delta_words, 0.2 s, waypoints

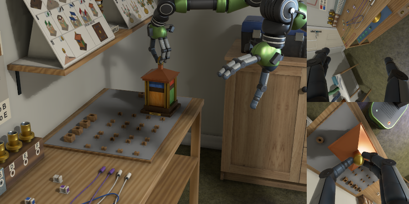R 25 554 1865, 10 99 -12, 64 -16 -75, 17, tips 0 -18 146, 12 17 147, -12 16 147. L 229 436 1184, -63 71 -31, 64 71 31, 126, tips 0 75 145, 12 -74 147, -12 -74 147. Base. Camera 790, 0 37 93, 100 0 0

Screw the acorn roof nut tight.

R down 1 cw 3 close 17t500507497i500495498m500493497 L right 0 tipaway 0 B500500500
